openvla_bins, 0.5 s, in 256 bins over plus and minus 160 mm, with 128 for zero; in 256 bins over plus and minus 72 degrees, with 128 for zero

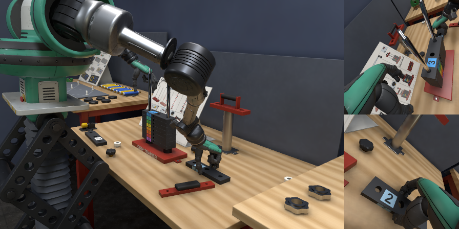R 126 203 1080, -1 97 24, 81 -14 56, 43, tips 15 20 124, 24 78 125, 6 78 125, -10 40 59, -21 40 54. L -131 -118 1360, -2 97 25, -99 -6 13, 65, tips 15 -7 125, 24 -87 125, 7 -86 126, -10 -40 66, -21 -39 60. Base. Camera 483, 2 -97 -25

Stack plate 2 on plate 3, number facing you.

128 115 125 128 128 128 76 128 128 128 128 128 128 128 128 128 128 129 127 127 130 125 128 128 128 128 128 128 172 128 128 128 128 128 128 128 128 128 128 128 128 128 128 128 128 128 128
